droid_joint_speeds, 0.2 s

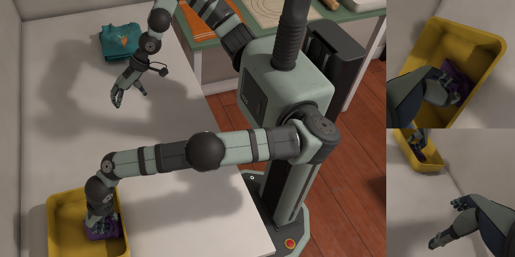R joints 147 55 47 131 56 5 -29, 449 -222 172, -1 0 -100, 98 19 -1, 81, tips 13 -11 103, 18 89 104, 3 90 105, -11 90 102. L joints 108 0 34 51 42 -39 -36, 612 113 50, -44 8 -90, -88 18 45, 18, tips 13 -24 104, 18 -55 105, 3 -54 105, -12 -55 102. Torso joints 670. Base. Camera 552 622 1001, -23 -60 -76, -93 36 0

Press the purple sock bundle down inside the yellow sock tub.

[0.00, 0.00, 0.00, 0.00, 0.00, 0.00, 0.00, 0.00, 0.000, 0.000, 0.000, 0.000, 0.000, 0.000, 0.000, 0.000, 0.000, 0.000, 0.000, 0.000, 0.05, 0.08, 0.07, 0.11, -0.05, 0.13, 0.01, 0.68, -0.002, -0.008, -0.002, 0.002, 0.008, 0.003, -0.001, 0.011, 0.001, -0.001, -0.008, 0.004, 0.000, 0.000, 0.000, 0.00]
